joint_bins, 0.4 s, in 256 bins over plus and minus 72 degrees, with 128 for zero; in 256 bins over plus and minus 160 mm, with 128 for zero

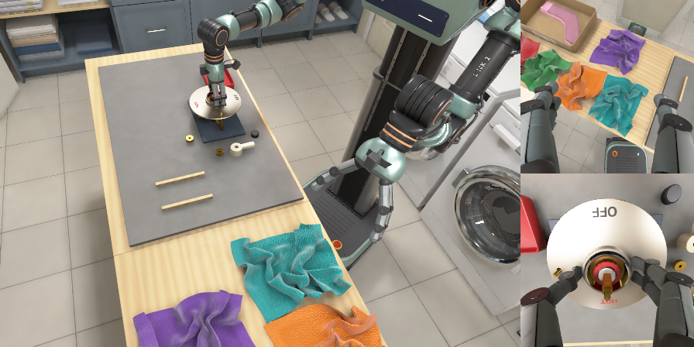R joints -1 31 99 32 -96 -63, 412 -392 108, 0 1 -100, 39 92 1, 63, tips 0 -42 145, 12 39 147, -12 39 147. L joints 24 0 113 0 -102 90, 603 239 349, 58 0 -82, 0 -100 0, 126, tips 0 75 145, 12 -74 147, -12 -74 147. Torso joints 861. Base. Camera 1025 380 933, -47 -41 -78, -72 69 7

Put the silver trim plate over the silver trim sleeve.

128 129 130 129 127 129 158 128 123 128 128 134 128 128 134 128 128 128 128 128 128 128 255 128 128 128 128 128 128 128 128 128 128 128 128 128
